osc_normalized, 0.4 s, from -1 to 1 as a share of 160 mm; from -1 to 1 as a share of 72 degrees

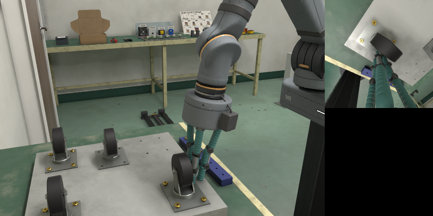R 527 125 827, 15 -2 -99, 98 -10 15, 20. Base. Camera 754 652 1215, -26 -90 -36, -96 29 -2

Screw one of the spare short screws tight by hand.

[0.020, -0.045, 0.002, 0.006, 0.002, 0.598, 0.69, 0.000, 0.000, 0.000]
